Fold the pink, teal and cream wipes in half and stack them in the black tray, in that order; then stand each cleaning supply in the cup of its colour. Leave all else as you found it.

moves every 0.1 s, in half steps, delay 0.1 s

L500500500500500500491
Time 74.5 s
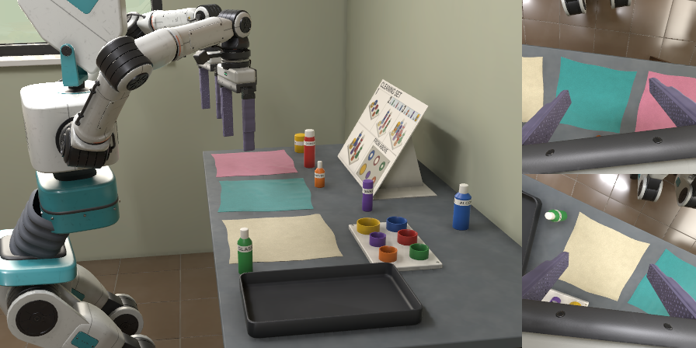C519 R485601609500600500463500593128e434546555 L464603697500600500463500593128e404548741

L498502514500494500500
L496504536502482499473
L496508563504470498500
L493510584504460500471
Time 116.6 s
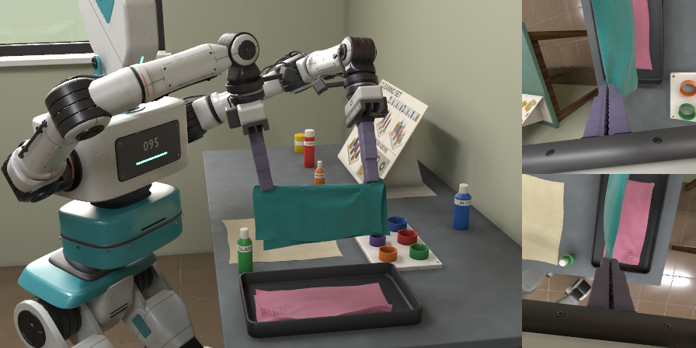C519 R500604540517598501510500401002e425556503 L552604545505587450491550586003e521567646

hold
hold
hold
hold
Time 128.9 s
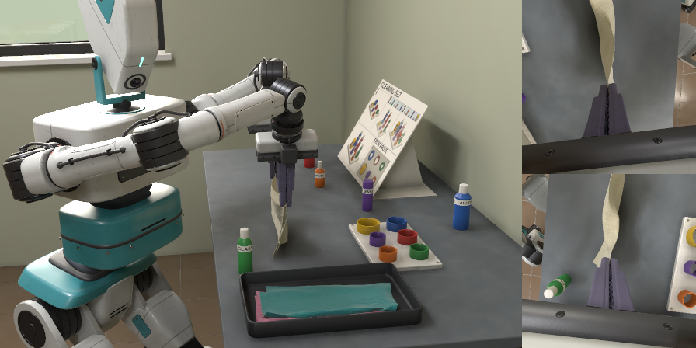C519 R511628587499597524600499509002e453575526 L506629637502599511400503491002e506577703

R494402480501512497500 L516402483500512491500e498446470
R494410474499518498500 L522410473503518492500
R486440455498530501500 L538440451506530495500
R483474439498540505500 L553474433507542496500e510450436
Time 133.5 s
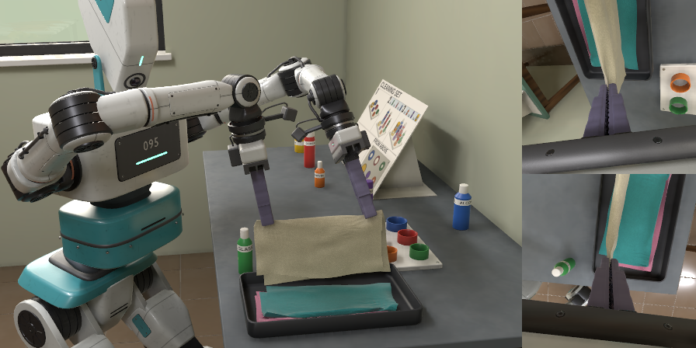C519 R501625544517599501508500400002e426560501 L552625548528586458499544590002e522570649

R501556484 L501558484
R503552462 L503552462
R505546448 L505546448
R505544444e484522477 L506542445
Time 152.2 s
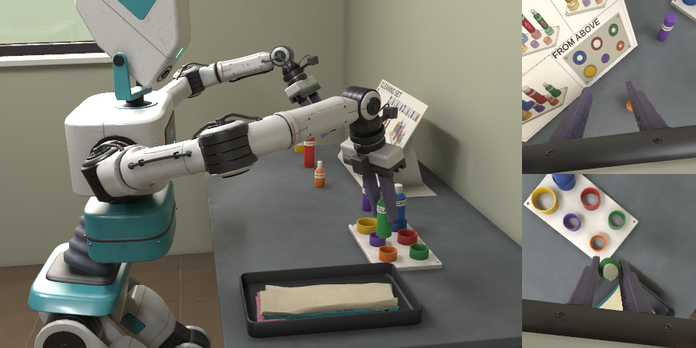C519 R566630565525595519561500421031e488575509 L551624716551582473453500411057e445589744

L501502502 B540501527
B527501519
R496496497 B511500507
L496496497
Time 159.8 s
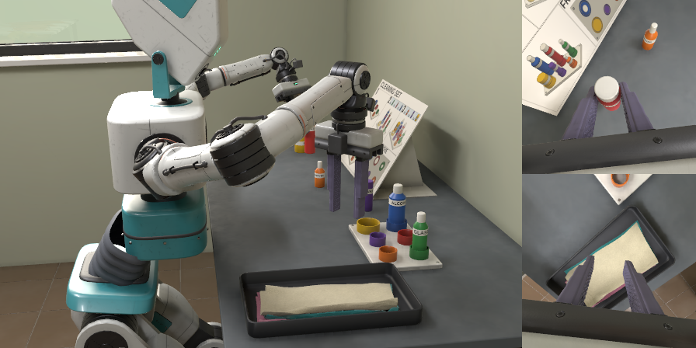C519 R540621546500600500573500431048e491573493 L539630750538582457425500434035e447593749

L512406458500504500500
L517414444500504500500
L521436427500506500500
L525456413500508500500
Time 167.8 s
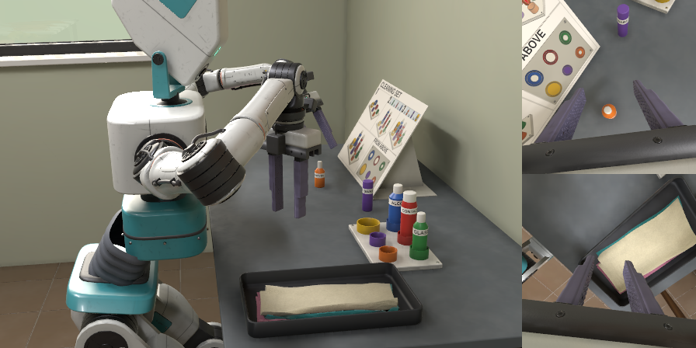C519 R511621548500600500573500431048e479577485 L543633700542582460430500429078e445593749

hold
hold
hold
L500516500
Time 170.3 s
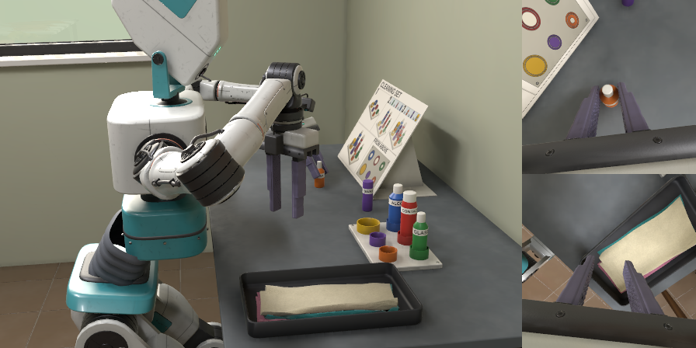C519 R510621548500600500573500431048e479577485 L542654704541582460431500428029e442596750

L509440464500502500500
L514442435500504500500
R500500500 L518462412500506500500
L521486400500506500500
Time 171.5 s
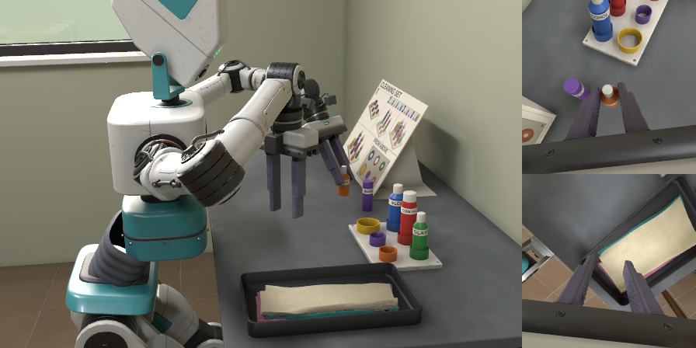C519 R510621548500600500573500431048e479578485 L554641646536582456423500436029e479584735

L522498397499506498500
L522498397499506498500
L521496395499506498500
L521498395500506500500
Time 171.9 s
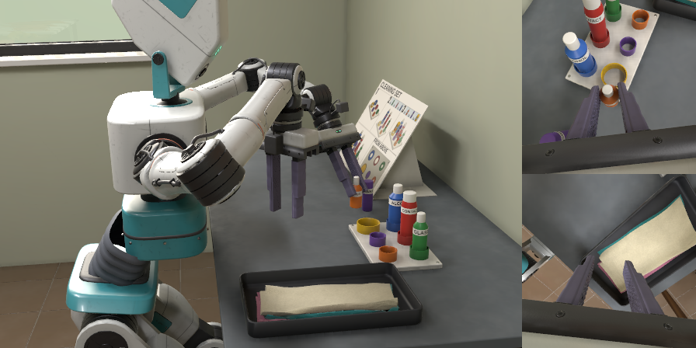C519 R510621548500600500573500431048e479577485 L559640623534582454420500440029e494580719

L522498397500506500500e546490414
L522496397499506498500
L522494397499506498500
L522496397499506498500
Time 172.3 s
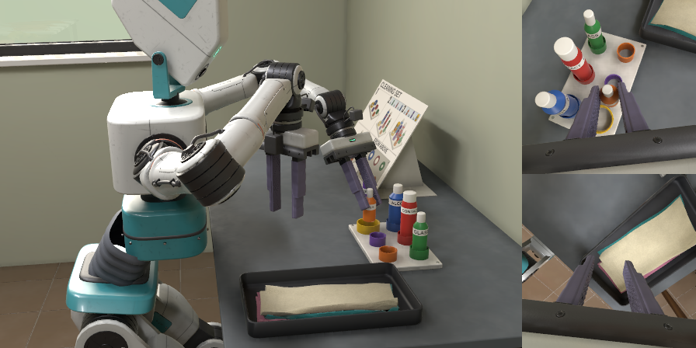C519 R510621548500600500573500431048e479577485 L563640599532582453417500444029e504579700

L523498399499506498500
L520498407499504498500
L516498427499504498500
L512498449
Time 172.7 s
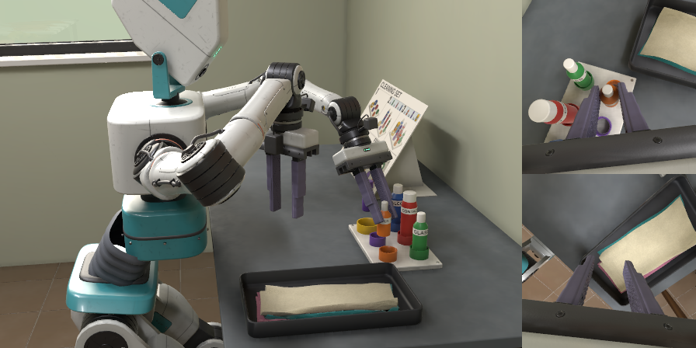C519 R510621548500600500573500431048e479577485 L567639578530582452415500447029e510581678

L508498476
L502498495
hold
hold
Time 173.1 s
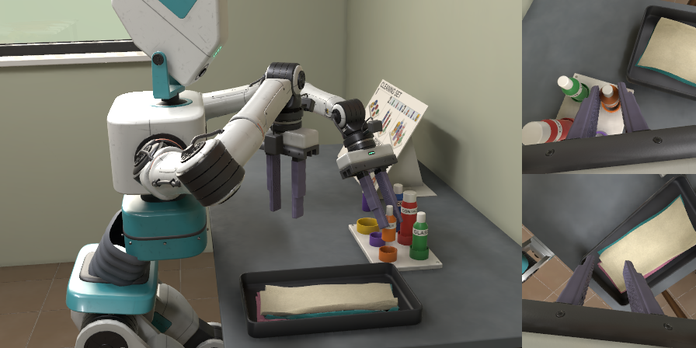C519 R510621548500600500573500431048e479577485 L568639573530582451415500448029e510583671

L501516502
L501532502
L501536502
L501532502
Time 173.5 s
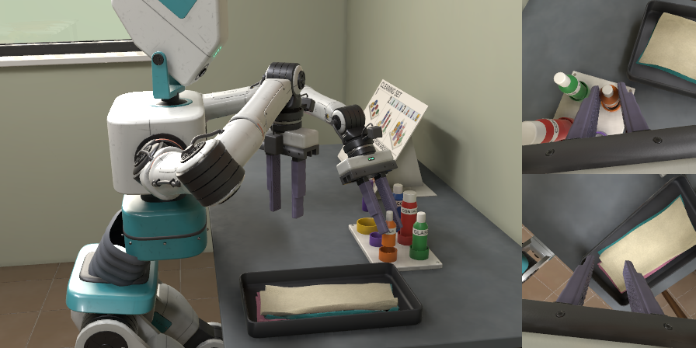C519 R510621548500600500573500431048e479577485 L568644573530582451415500448029e511584671

L500532500
L500532500
L500522500
hold
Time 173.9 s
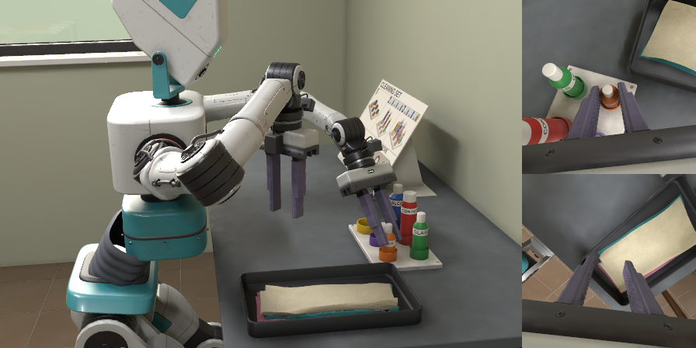C519 R510621548500600500573500431048e479577485 L569651573530582451415500448029e511588671

hold
hold
L500498500500500500517
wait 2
L500500500
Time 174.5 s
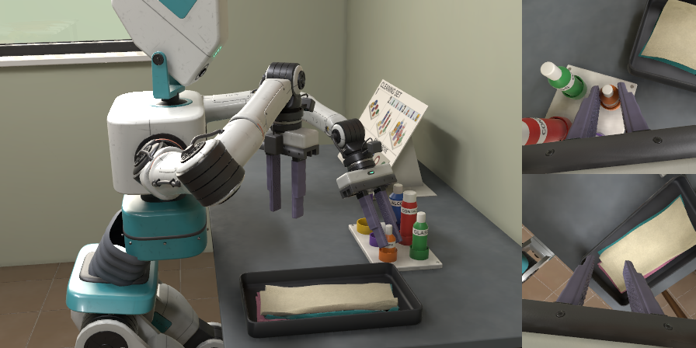C519 R510621548500600500573500431048e479577485 L568651573530582451415500448029e511588671

hold
hold
L500488500
L500464500
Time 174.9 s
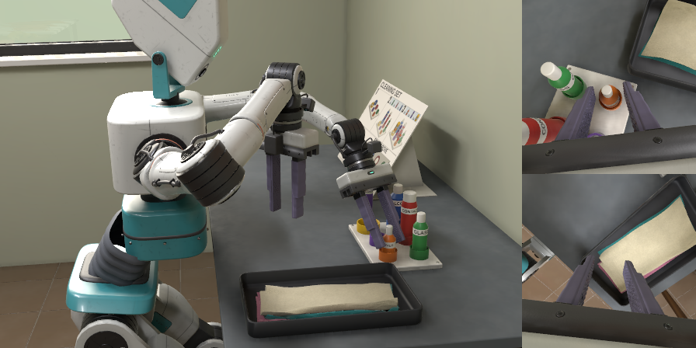C519 R510621548500600500573500431048e479577485 L568651573530582451415500448046e511588671

L500440504500498500500
L499426512
L495434534500492504505
L489460571502484508500
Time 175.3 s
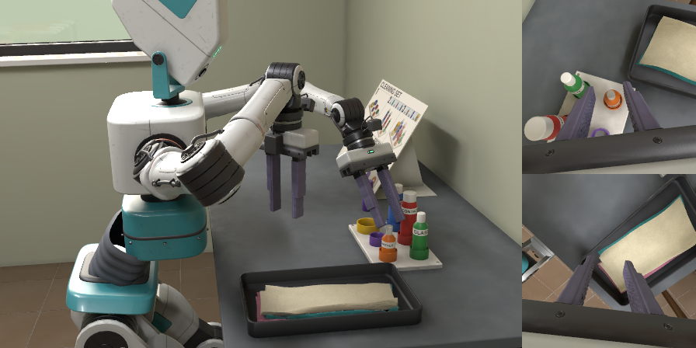C519 R510621548500600500573500431048e479577485 L568637575531582452416500446046e510582672

L485484598503478510508e484466578
L483498607502476513500e479470582
L481504608502476513513
L481506608502476513500
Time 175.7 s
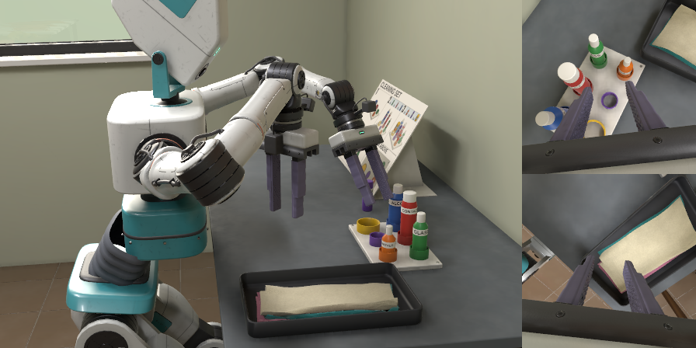C519 R510621548500600500573500431048e479577485 L565633597532585458426494433059e507575688

L482506610505476513504
L482504610505474513500
L481504608502474513504
L482504610502476513500
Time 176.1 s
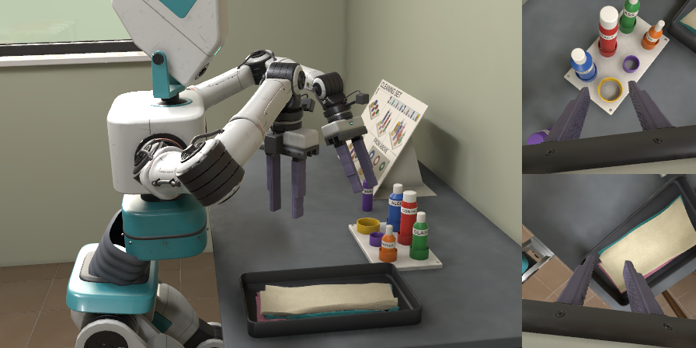C519 R510621548500600500573500431048e479577484 L561634621532588466442490420067e500573705

L482504610504476512504
L481504608504474512500e454494555
L481502608504474512504
L481502608505474509500
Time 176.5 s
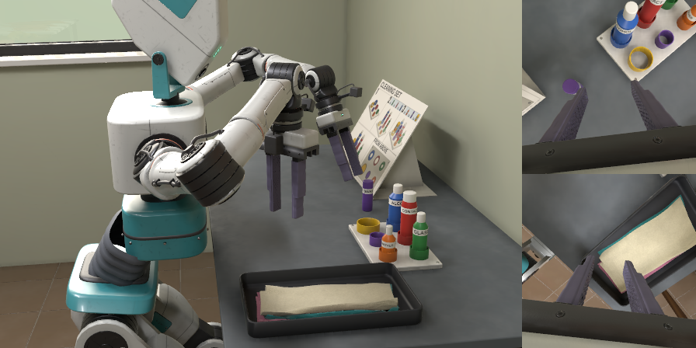C519 R510621548500600500573500431048e479578485 L557635646530591473459487410075e490572720

L482504610505474509504
L482504610504474507500
L484504609504474507504e449506542
L484504609504474507500e451506536
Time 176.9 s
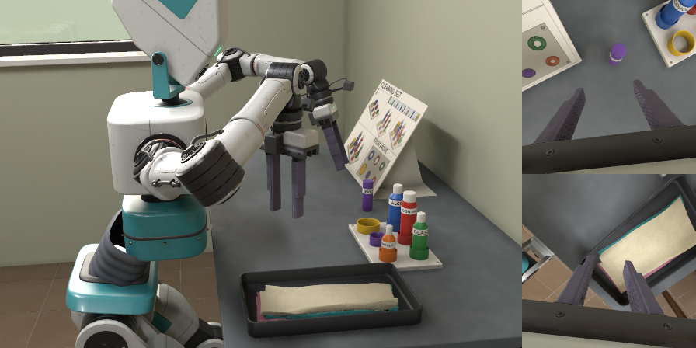C519 R510621548500600500573500431048e479578485 L553636670530594481479487403083e479574732

L481504608505474506504e450512534
L481504608505474506500e452512529
L481502608503472505504
L482502610505472504500
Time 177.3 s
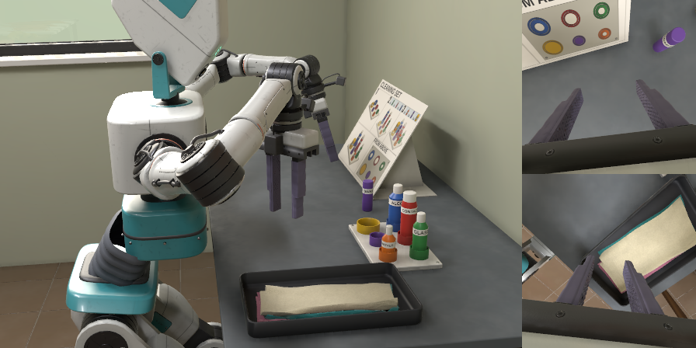C519 R510621548500600500573500431048e479577485 L549637695528595489500489401091e467577740

L482504610505474506503
L483504607505474504500
L484502609504472503500
L482502610504472503500e468508512
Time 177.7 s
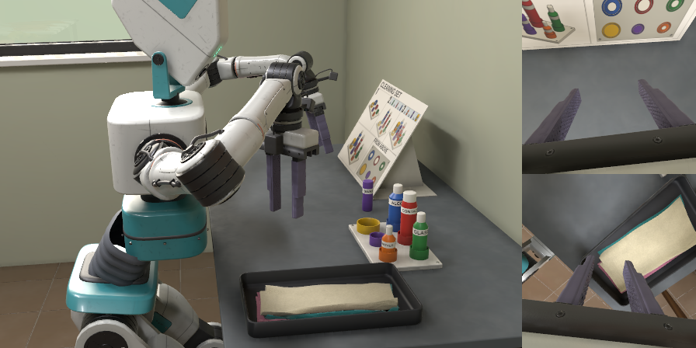C519 R510621548500600500573500431048e479577485 L545637719526596497521492403094e458581745

L482502610505474502500
L481502608505474502500
L482504610505472502503
L484504609506472499500
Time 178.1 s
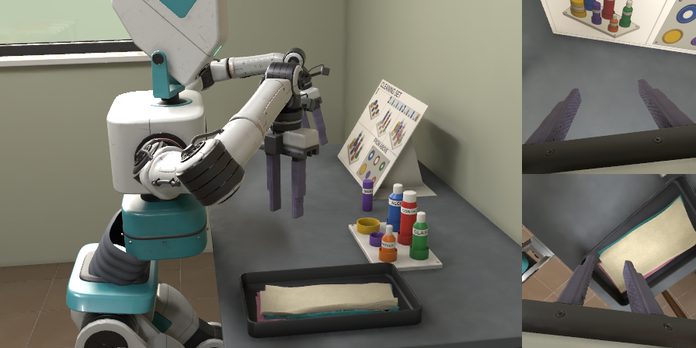C519 R510621548500600500573500431048e479577484 L541638744525597505541494409094e451584747

L483504607506472499500
L481502608506472499500
L482502610506474499500
L482502610506474499500e504494498
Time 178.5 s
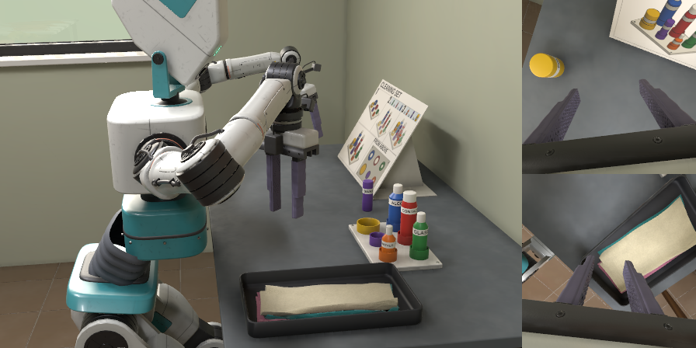C519 R510621548500600500573500431048e479577484 L537638768523596514559497420097e449586748

L483502607506474499500
L483500603505474497500
L485502590505476497500
L492502567504482500500
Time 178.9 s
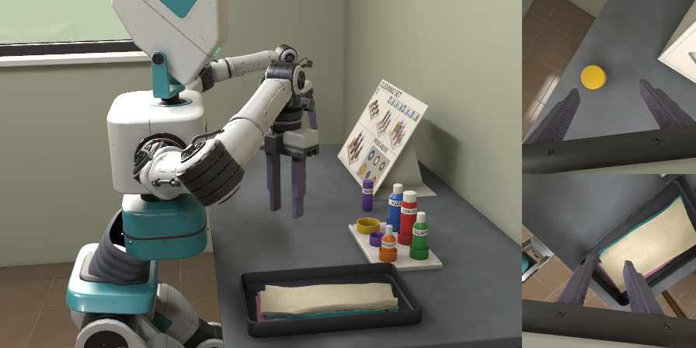C519 R510621548500600500573500431048e479577484 L533639792521596521574499433097e451585747

L496500540504490500500
L499500516
L499500503
hold
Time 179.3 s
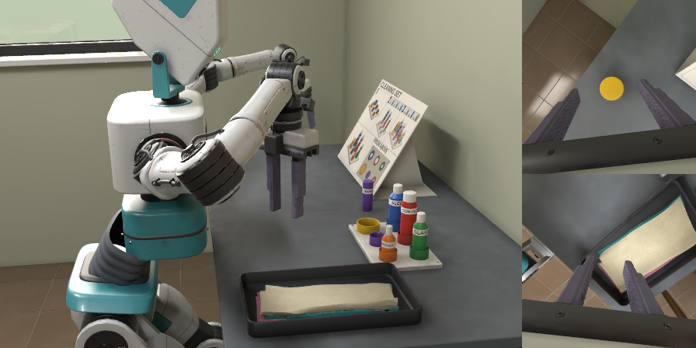C519 R510621548500600500573500431048e479577485 L532639799519595524578500438097e454585747

hold
L503520501
L505542502500500500481
L505554502
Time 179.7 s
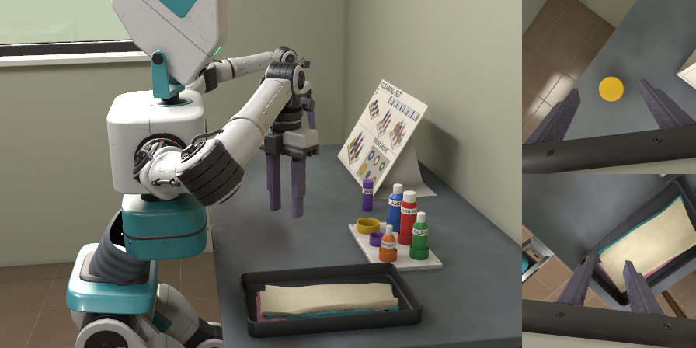C519 R510621548500600500573500431048e479577485 L533642799519595524578500438097e454586747

L505556502500500500467
L503548501
L502536499
L500518500
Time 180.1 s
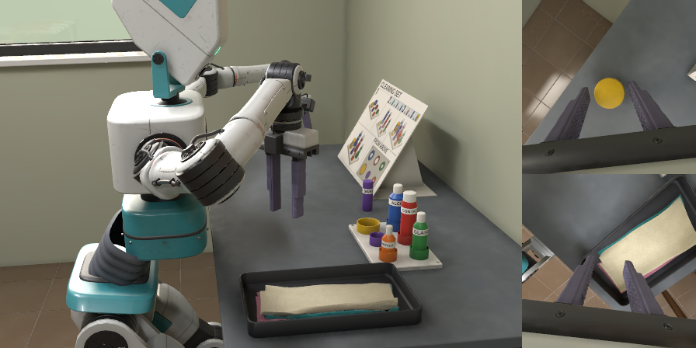C519 R510621548500600500573500431048e479577485 L534654800519595524578500438064e455589747

L500504500
hold
L500500500500500500478
hold
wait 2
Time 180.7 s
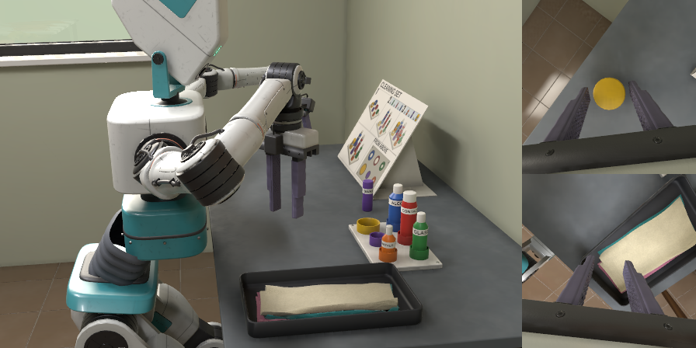C519 R510621548500600500573500431048e479577485 L534655800519595524578500438064e455590747

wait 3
L500500500500500500495
hold
hold
L501476497
L502450490500502500500
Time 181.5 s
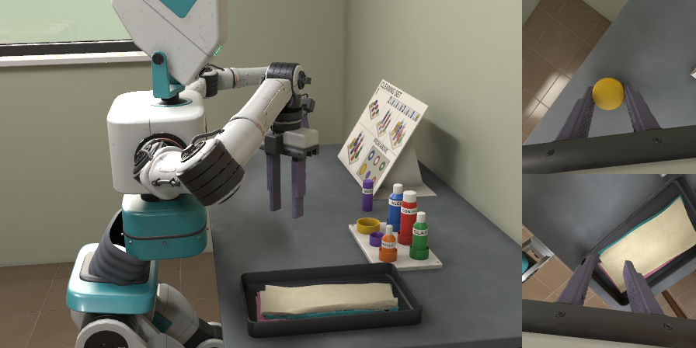C519 R510621548500600500573500431048e479577485 L534655800519595524578500438046e455590747

L506428472500506500500e492474497
L508420453500510500500
L510428432500516500500
L513446415498520501500
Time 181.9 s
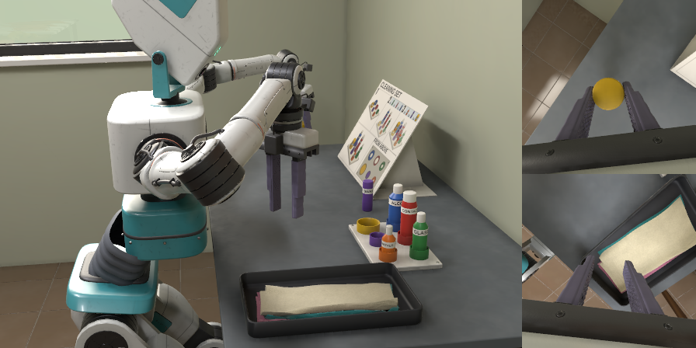C519 R510621548500600500573500431048e479577485 L535641794521595524576500435046e453585747

L516470404498522501500
L519490396498524501500
L520498393498524501500
L517500393498524501500e497494499
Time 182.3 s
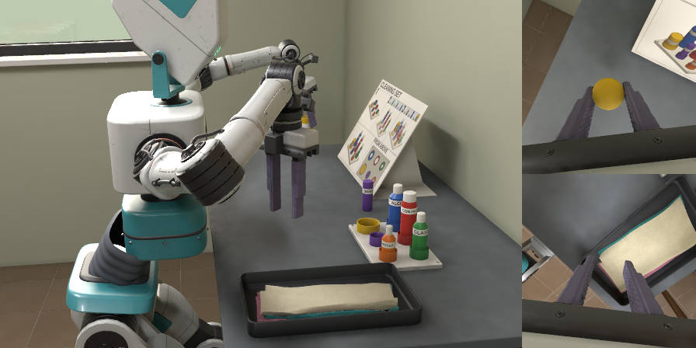C519 R510621548500600500573500431048e479577485 L538633773524595520564500423046e449585748

L517502393497526499500e501488497
L519500392497526499500e509488495
L519500392498524501500
L519500392500524500500
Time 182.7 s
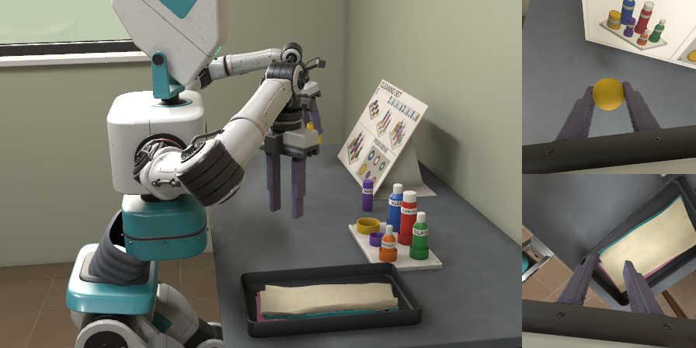C519 R510621548500600500573500431048e479577485 L542633749527595515548500412046e450583747

L518500394500526500500
L518500394498526501500
L517500393498524501500
L517500393499524498500e537476481
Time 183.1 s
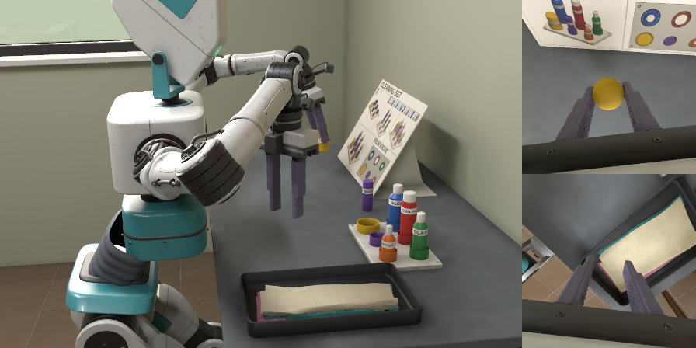C519 R510621548500600500573500431048e479577485 L546633725529595510530501405046e456580745

L518498394499526498500
L518498394498526501500
L518500394498524501500
L520500393499524498500
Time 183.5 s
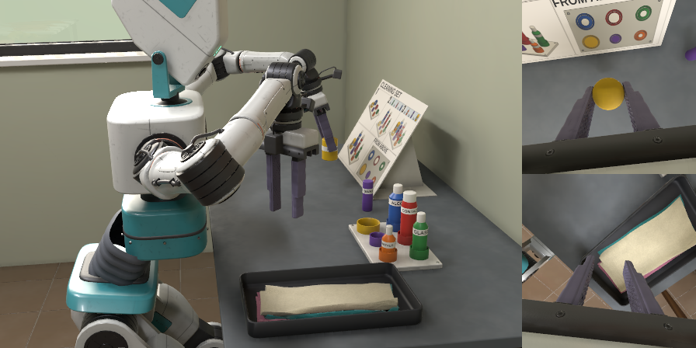C519 R510621548500600500573500431048e479577485 L550633701531595504511500401046e466575740

L519500392499524498500e552480460
L517498393500524500500e552476453
L518498394500524500500e553482450
L518500394498526501500e552488449
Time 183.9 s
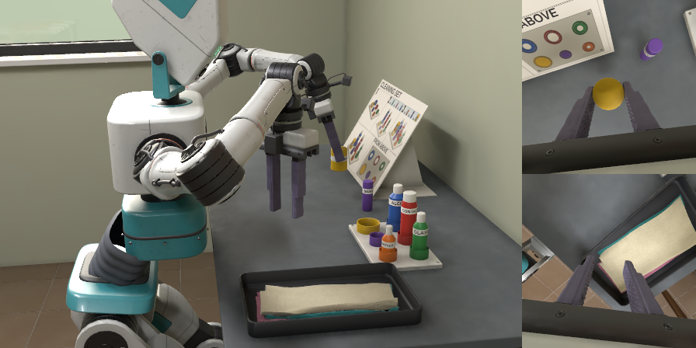C519 R510621548500600500573500431048e479577485 L553633677531595498493501400046e478570730

L518500394497526499500e551490445
L518498394499524498500
L518498394500524500500
L518498394500524500500
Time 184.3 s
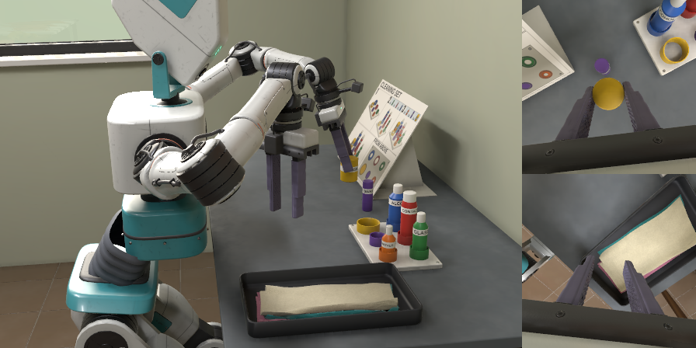C519 R510621548500600500573500431048e479577485 L557633653530595492474500404046e490568717

L518500394499524498500
L518500394499524498500
L516510400499524498500
L515522410499522498500
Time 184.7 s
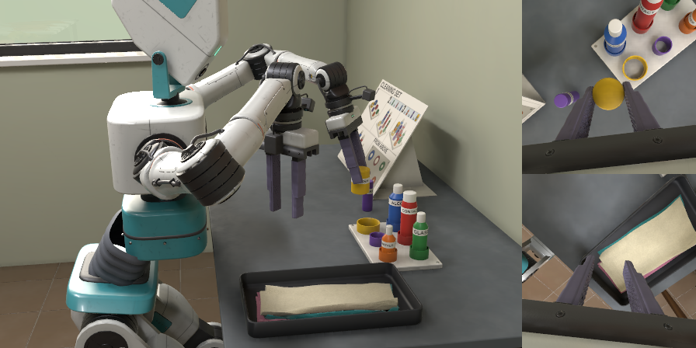C519 R510621548500600500573500431048e479577485 L561633629527595487456500410046e500568700

L511530438497516499500e519514454
L506530463497508499500e511512474
L502520486
L501506497
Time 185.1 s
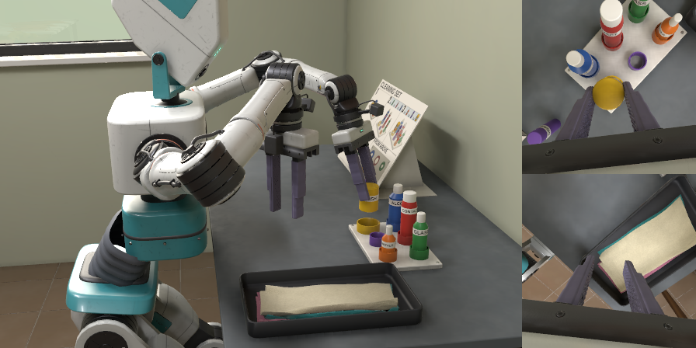C519 R510621548500600500573500431048e479577485 L563639615526595483445500416046e505572689

hold
hold
L500516500
L499532498
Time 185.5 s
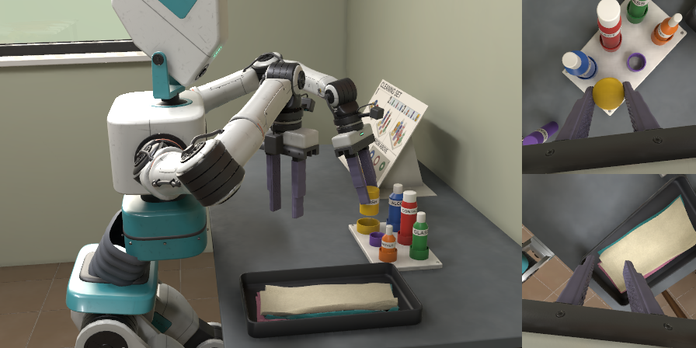C519 R510621548500600500573500431048e479577485 L564640614526595483445500416046e506572689

L499536498
L500532500
L500532500
L500532500500502500500
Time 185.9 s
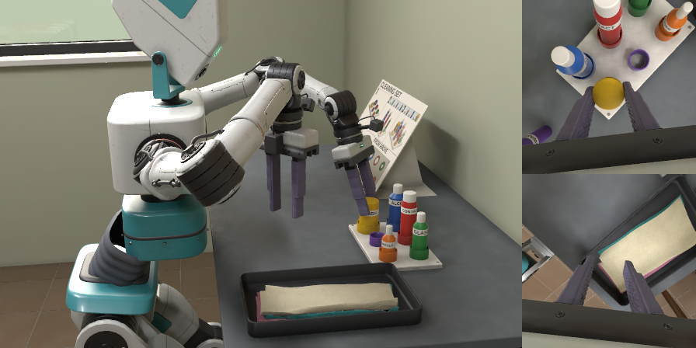C519 R510621548500600500573500431048e479577485 L564648614526595483446500416046e507576689

L500520500
hold
hold
L500500500500500500517
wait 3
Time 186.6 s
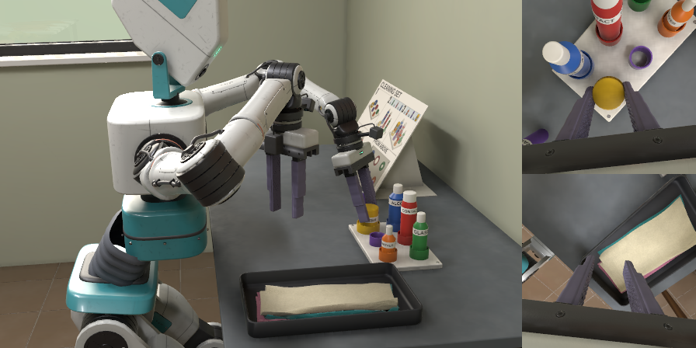C519 R510621548500600500573500431048e479577485 L563652614526595483445500417046e507578689

hold
hold
L500496500
L500478500
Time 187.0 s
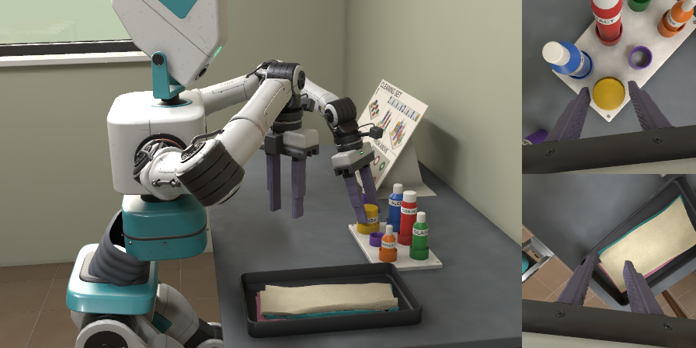C519 R510621548500600500573500431048e479577485 L563652614526595483445500417063e507578689

L501458502500498500500
L502442517500496500500
L505438536500494500508
L509454565500488500500
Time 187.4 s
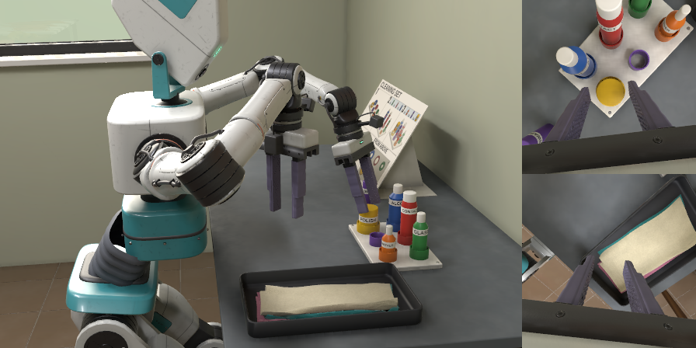C519 R510621548500600500573500431048e479577485 L564643615526595483446500416063e506574690

L511474588500484500513
L514484598501482502500
L514488598501482502500
L512490595500482500500e471494553
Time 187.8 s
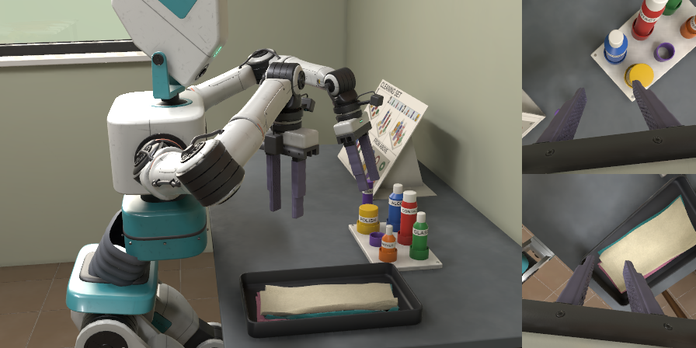C519 R510621549500600500573500431048e479578485 L566636633528595486456500410076e501571702

L512490590500484500503e472492546
L509492570500488500500
L506496546502492499500
L503498523503496501500
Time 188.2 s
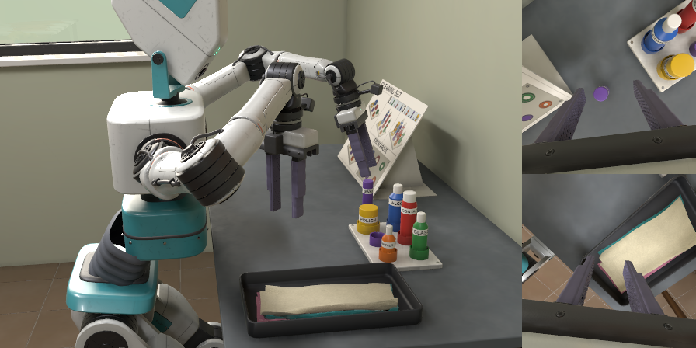C519 R510621549500600500573500431048e479577485 L569634652529595489466499406079e495571712

L502498508
hold
hold
L501520497500504500500
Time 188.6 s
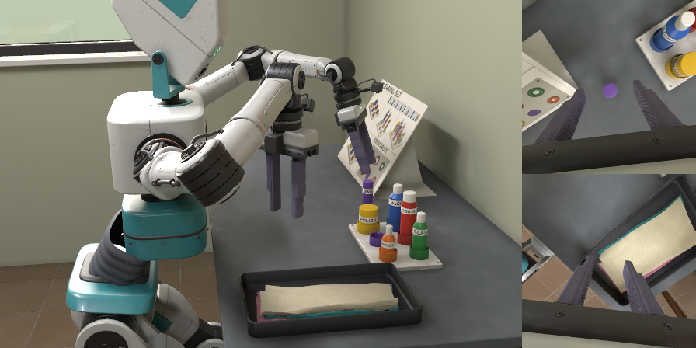C519 R510621548500600500573500431048e479577485 L569633655529595490468500405079e495571713

L501542497500510500482
L502556499500512500500
L504558498499510498468
L502550499
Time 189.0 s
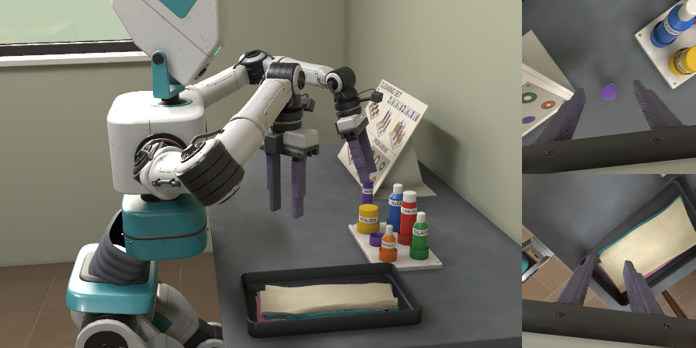C519 R510621548500600500573500431048e479577485 L570641655528595489462500407073e496574714

L500536500500502500500
L500518500
L500506500
hold
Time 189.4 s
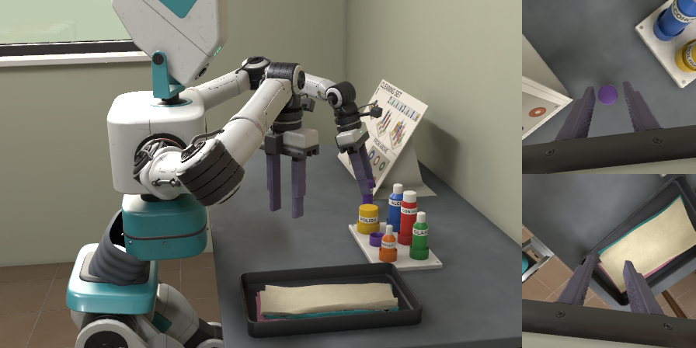C519 R510621548500600500573500431048e479577485 L570649655528595488460500408047e496578715

L500500500500500500477
hold
hold
hold
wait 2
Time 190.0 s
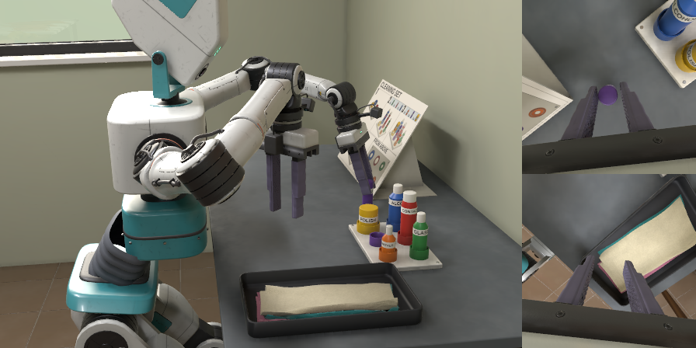C519 R510621548500600500573500431048e479577485 L570649655528595488460500408027e496578715

hold
L500500500500500500495
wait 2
L500474500
L499446498
L499422489
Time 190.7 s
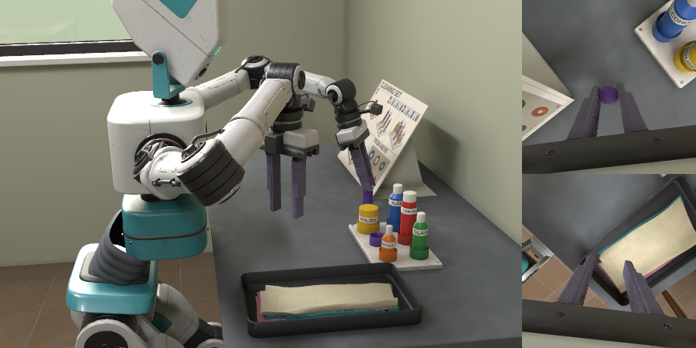C519 R510621548500600500573500431048e479577485 L570645655528595488460500408027e496578715

L500410478500502500500
L495420451500506500500
L495440424500510500500e517464444
L496468403500512500500
